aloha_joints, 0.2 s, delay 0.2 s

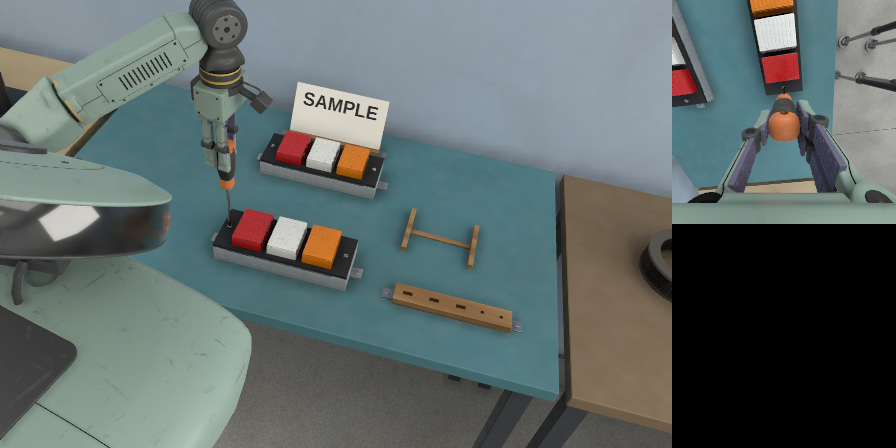R joints -73 112 62 98 62 112 50, 634 133 223, 0 0 -100, -100 -7 0, 31. Torso joints 608. Base. Camera -64 -344 894, 67 25 -70, 43 -90 10
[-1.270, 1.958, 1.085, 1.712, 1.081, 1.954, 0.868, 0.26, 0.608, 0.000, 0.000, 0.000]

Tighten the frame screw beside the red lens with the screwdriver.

[-1.253, 1.947, 1.089, 1.703, 1.095, 1.959, 1.847, 0.00, 0.608, 0.000, 0.000, 0.000]
